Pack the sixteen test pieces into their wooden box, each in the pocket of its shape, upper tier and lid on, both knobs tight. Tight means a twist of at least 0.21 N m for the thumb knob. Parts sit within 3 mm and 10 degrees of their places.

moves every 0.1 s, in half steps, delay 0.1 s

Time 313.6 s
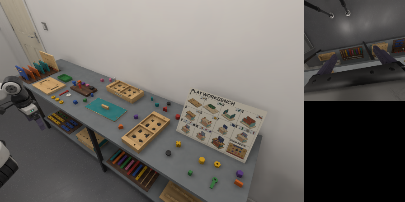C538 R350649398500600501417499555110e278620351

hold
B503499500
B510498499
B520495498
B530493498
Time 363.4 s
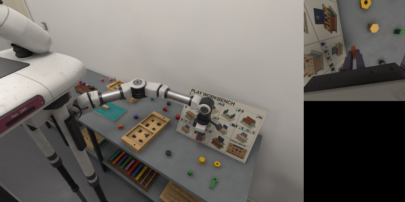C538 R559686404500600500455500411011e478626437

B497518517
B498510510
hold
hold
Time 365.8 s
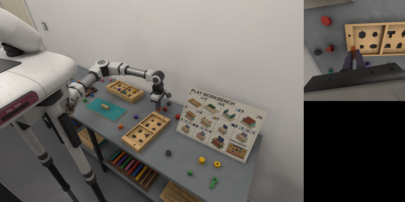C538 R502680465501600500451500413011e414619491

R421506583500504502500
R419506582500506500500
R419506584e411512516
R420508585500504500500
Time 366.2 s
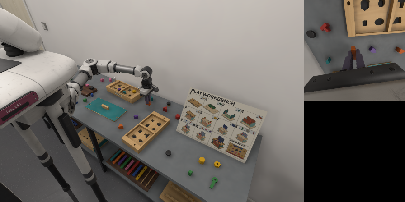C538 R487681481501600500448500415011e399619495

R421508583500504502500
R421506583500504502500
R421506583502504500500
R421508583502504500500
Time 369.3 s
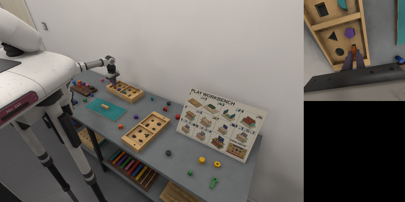C538 R414694559500600501436501423011e352629491

R500520500
R500512500
R500506500
R500502500
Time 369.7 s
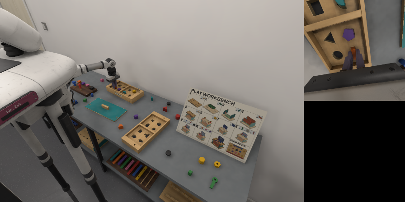C538 R414699558500600501436501423011e353631491

hold
hold
R500500500500500500514
R500500500500500500507
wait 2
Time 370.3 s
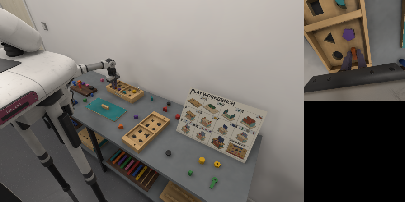C538 R414699558500600501436501423023e353631491

hold
hold
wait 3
R500492500
R498478500
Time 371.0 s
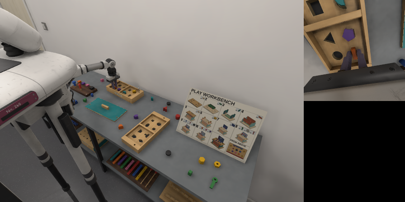C538 R414699558500600501436501423018e353631491

R491448496
R478424488
R455418476500498502500
R433426462498498501521e436464467
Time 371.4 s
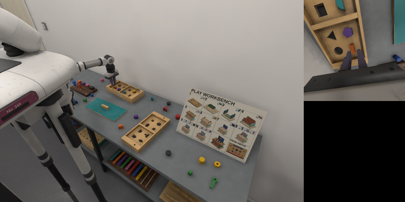C538 R411689557500600501436501423018e350626490

R415448451498498500500e419476454
R404470447e408488441
R401486444
R399496443498498500500
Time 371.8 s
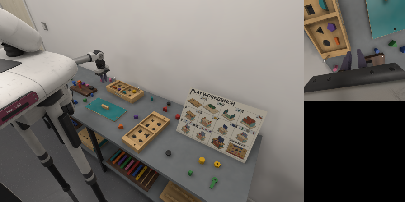C538 R394677548500600501437501422018e333620480

R399502443
R401502444
R401502444
R401502444498498501500
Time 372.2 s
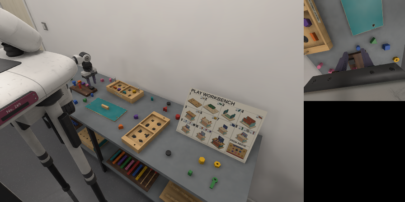C538 R370676534500600501438501421039e312619460

R401502444
R404508447500498500500
R413526451
R428546459
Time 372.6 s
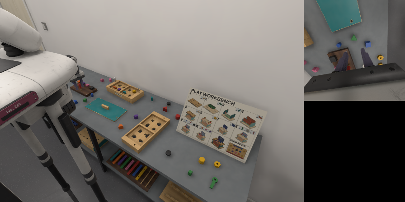C538 R348678523499600501439501421039e301621442

R450566471
R470578482
R484578492
R495570497
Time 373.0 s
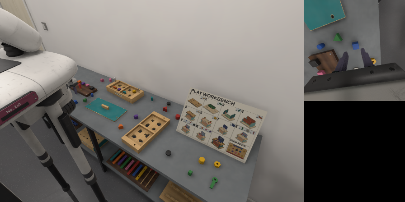C538 R339690517499600501439500421039e298626436

R500554500
R500538500
R500522500
R500510500
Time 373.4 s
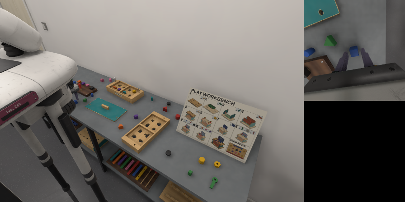C538 R338703517499600501439500421039e298633436

hold
R500500500
hold
hold
hold
R500500500500500500477
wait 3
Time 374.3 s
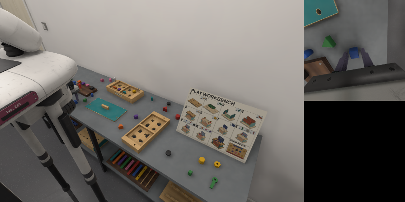C538 R338704517499600501439500421039e298633436

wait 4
R500500500500500500490
hold
hold
R500490500
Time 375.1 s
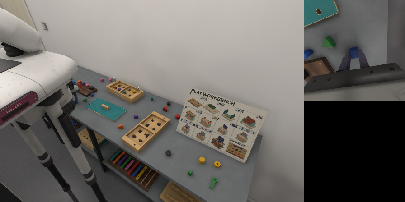C538 R338704517499600501439500421024e298633436

R500476500
R502452500e499484498
R508434502
R523434508
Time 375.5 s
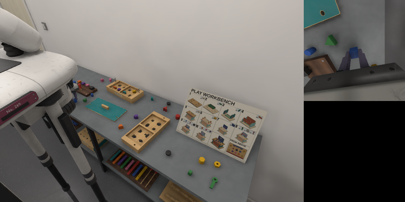C538 R338698517499600501439500421024e298631436

R542444513
R569466522
R590484527
R602494530
